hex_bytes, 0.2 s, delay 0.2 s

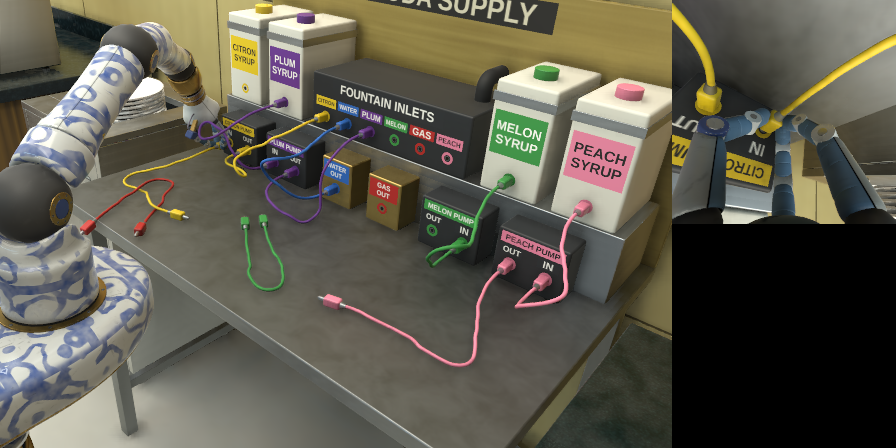R -286 596 1467, 22 90 39, -81 -5 59, 8, tips 0 -26 145, 5 2 147, -5 1 146. Base. Camera 648, 2 49 87, 100 -4 0

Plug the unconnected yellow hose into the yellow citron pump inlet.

7977EA832800800800CD28008008008008008008008008007FD800804
